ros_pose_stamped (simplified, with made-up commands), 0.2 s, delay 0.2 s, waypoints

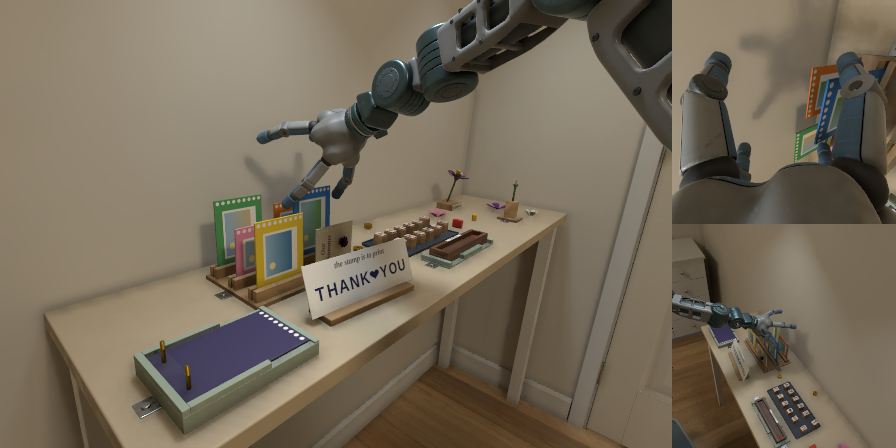R 759 -191 1000, 82 -18 -55, -22 77 -59, 160, tips 0 -93 158, 93 0 158, 0 93 158, -93 0 158. Base. Camera 330 420 1106, 48 -83 -29, -86 -51 4
pose: {position: {x: 0.7594, y: -0.1909, z: 1.0004}, orientation: {x: -0.246, y: 0.844, z: -0.230, w: 0.417}}
gripper: {position: 0.1604}
thumb: {thumb_x: 0.0000, thumb_y: -0.0933, thumb_z: 0.1575}
index: {index_x: 0.0932, index_y: 0.0000, index_z: 0.1576}
middle: {middle_x: 0.0000, middle_y: 0.0932, middle_z: 0.1576}
ring: {ring_x: -0.0932, ring_y: 0.0000, ring_z: 0.1576}
base: {forward: 0.0000, left: 0.0000, turn_left: 0.000}

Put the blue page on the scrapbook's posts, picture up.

pose: {position: {x: 0.7636, y: -0.1916, z: 0.9973}, orientation: {x: -0.242, y: 0.844, z: -0.231, w: 0.418}}
thumb: {thumb_x: 0.0000, thumb_y: -0.0873, thumb_z: 0.1575}
index: {index_x: 0.0872, index_y: 0.0000, index_z: 0.1576}
middle: {middle_x: 0.0000, middle_y: 0.0872, middle_z: 0.1576}
ring: {ring_x: -0.0872, ring_y: 0.0000, ring_z: 0.1576}
